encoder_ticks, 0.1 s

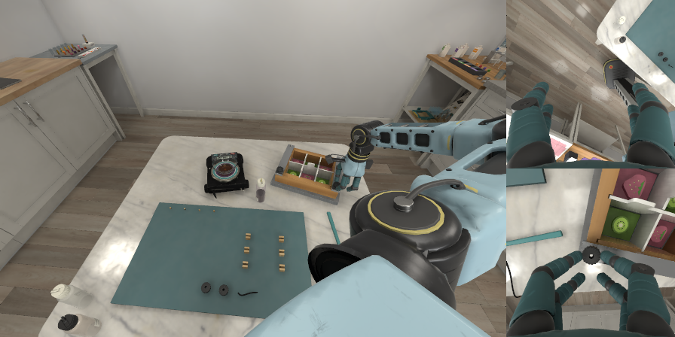R joints 67 114 -99 97 -83 59 -148, 231 -611 96, 0 0 -100, 62 -78 0, 23, tips 18 -18 132, 19 21 131, -19 17 131, -19 -16 131. L joints 169 69 -135 102 121 -115 109, 359 370 475, 0 0 -100, -19 -98 0, 112, tips 19 66 131, 19 -66 131, -19 -66 131, -19 66 131. Torso joints 812. Base. Head -43 46. Camera 111 -56 654, 51 -48 -71, -68 -73 0
2807,3340,926,3150,1098,2723,367,23,18,-18,132,19,21,131,-19,17,131,-19,-16,131,3973,2828,514,3212,3419,738,3288,112,19,66,131,19,-66,131,-19,-66,131,-19,66,131,812,0,0,2048,1559,2566

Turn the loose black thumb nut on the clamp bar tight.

2807,3339,926,3150,1098,2723,367,5,18,1,124,19,-7,119,-19,-7,120,-19,8,119,3973,2827,514,3212,3420,738,3288,112,19,66,131,19,-66,131,-19,-66,131,-19,66,131,812,0,0,2048,1559,2566
